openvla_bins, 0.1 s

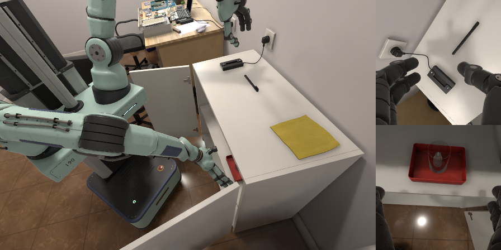R 171 209 899, 70 39 60, 19 71 -68, 152, tips 0 -105 169, 15 103 170, -15 103 171. L 234 -404 778, 57 46 68, -49 86 -17, 68, tips 0 46 176, 15 -45 178, -15 -45 178. Camera 1362, -14 -66 -74

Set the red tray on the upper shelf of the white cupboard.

115 127 124 129 135 122 255 128 128 128 128 128 128 128 128 128 128 128 128 128 128 128 116 128 128 128 128 128 128 128 128 128
